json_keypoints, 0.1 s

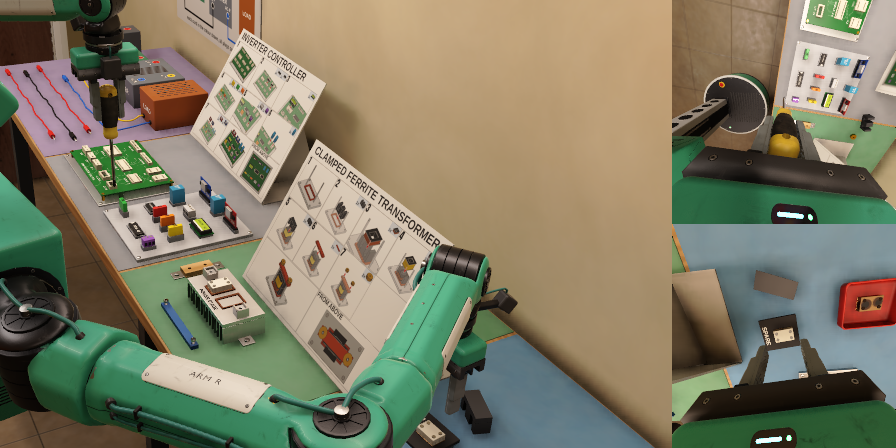R 570 -452 88, 0 1 -100, -7 -100 -1, 48. L 438 306 294, 0 0 -100, 99 -15 0, 31. Camera -213 -1099 922, 57 66 -49, 77 -63 6
{"right": {"points": [569.5, -453.0, 208.4, 572.3, -418.6, 88.6, 567.4, -486.2, 88.2]}, "left": {"points": [438.3, 306.3, 413.5, 463.2, 301.7, 293.4, 412.4, 309.6, 293.6]}}

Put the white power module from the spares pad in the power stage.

{"right": {"points": [566.5, -452.7, 180.4, 569.3, -413.3, 60.7, 564.3, -490.9, 60.2]}, "left": {"points": [438.3, 306.2, 413.7, 447.7, 304.1, 293.7, 427.9, 307.2, 293.8]}}
